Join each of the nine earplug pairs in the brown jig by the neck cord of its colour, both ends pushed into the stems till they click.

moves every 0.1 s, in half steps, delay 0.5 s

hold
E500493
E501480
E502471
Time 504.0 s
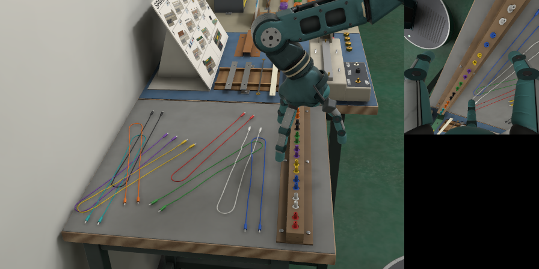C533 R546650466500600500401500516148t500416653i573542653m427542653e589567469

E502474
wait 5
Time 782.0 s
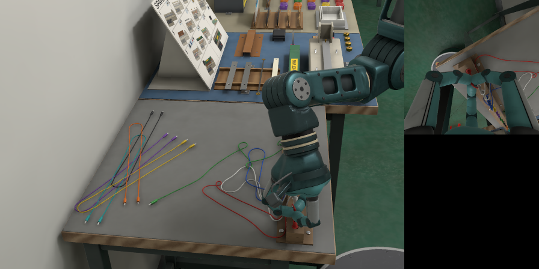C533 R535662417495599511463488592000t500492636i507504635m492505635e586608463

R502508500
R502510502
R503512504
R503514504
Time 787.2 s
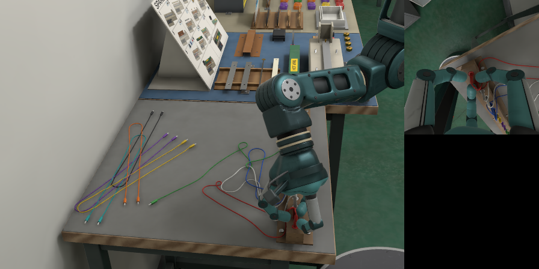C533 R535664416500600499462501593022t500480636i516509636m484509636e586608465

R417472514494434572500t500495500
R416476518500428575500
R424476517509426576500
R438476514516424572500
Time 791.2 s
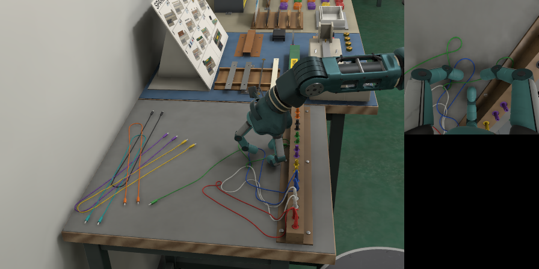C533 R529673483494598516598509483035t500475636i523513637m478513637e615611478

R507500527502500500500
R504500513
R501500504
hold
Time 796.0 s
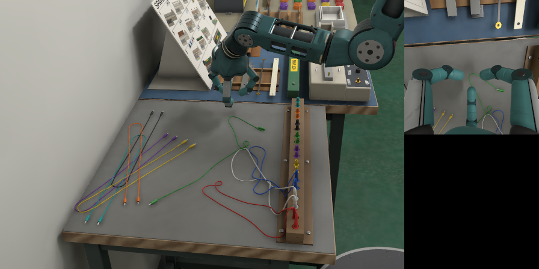C533 R513661534504598517572509431032t500476636i521512637m479512636e584608486

Rt500499500i499500500m500500501
Rt500501499i497498498m503498498
Rt500502500i499499500m502499500
Rt500501499i499499499m502499499
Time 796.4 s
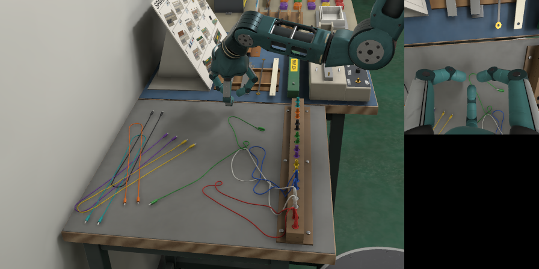C533 R513661534504598517572509431021t500481636i516509636m483510636e584608486

Rt500503499i496498498m504498498
Rt500500501i500500501m501500500
Rt500502500i498499499m502499499
Rt500499501i502501502m498501502
Rt500501500
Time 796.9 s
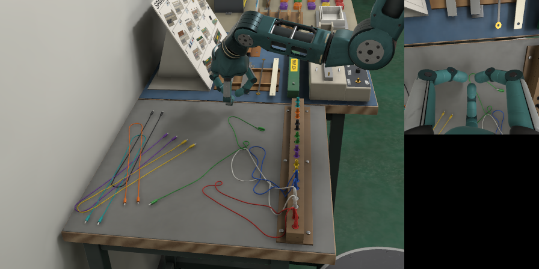C533 R513661534504598517572509431015t500483636i513508636m486508636e584608486

hold
R500498500
R500490500e500490500
R500474500e500474500
R500458500e500462500
R500448500e500458500
R500450500e500458500
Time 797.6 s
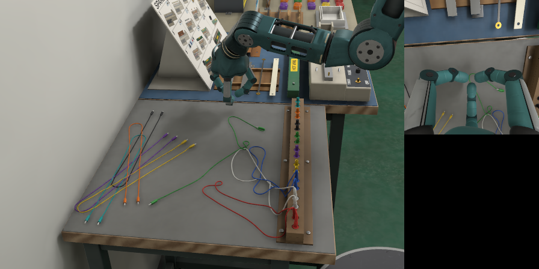C533 R513661534504598517572509431014t500485636i513508637m487508636e584608486

R500458500e500458500
R500460500e500458500
R500464500e500458500
R500476500e500464500
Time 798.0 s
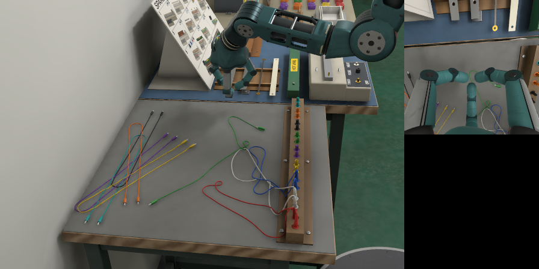C533 R513654534504598517572509431014t500485636i513508637m487508637e584603486

hold
hold
hold
hold
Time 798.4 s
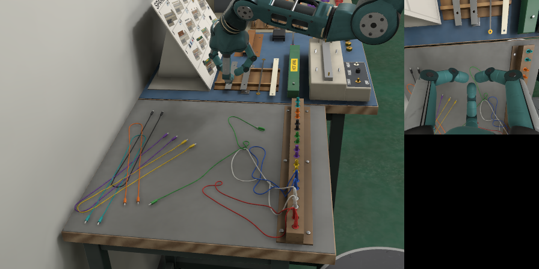C533 R513644534504598517572509431014t500485636i513508637m487508637e584594486

hold
R505504493501518506500
R512510486500536512500
R518518477499556516500
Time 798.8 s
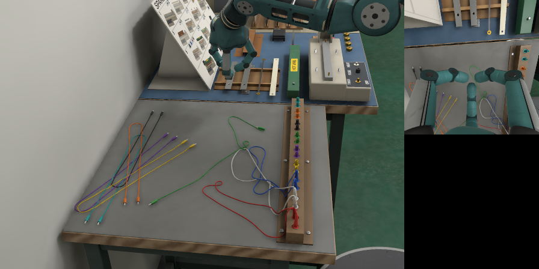C533 R513643534504598517572509431014t500485636i513508637m487508637e584589486

R524522472497572521500
R527526467496584525500
R527528465494590527500
R526530463490592526500
R529528465488594526500
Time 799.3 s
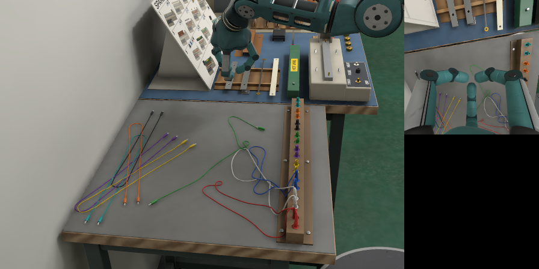C533 R514644532502599517562512422014t500485636i513508637m487508637e585590485

R529528465486594525500
R527530465484590523500
R525534467481582521500
R522536472483570519500
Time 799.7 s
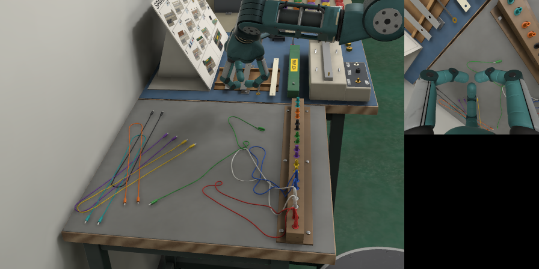C533 R519649525493599515504515401014t500485636i513508637m487508637e588591482

R513540484489544510500
R505538493494518503500
R500522498
hold
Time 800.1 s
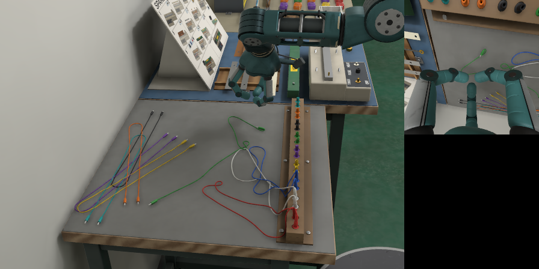C533 R525656517484598513438500422014t500485636i513508637m487508637e588591481

R500500500
hold
R500502500
R500518502500498502500
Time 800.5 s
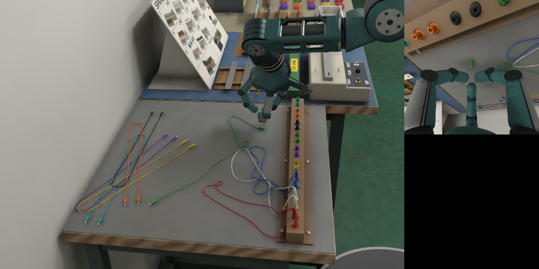C533 R529664513479597512415488448014t500485636i513508637m487508637e588591482

R500534502500496502500
R502536502
R500530502500498500500
R500522500
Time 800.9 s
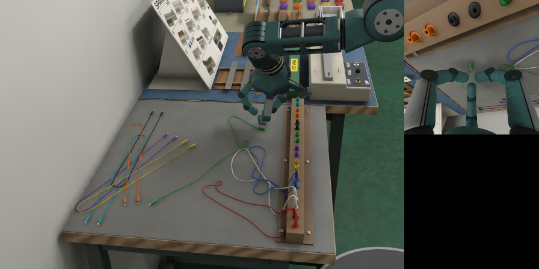C533 R529665513479597512415488448014t500485636i513508637m487508637e588591482

R500516500
R500508500
hold
Rt500502501i498499501m502499500
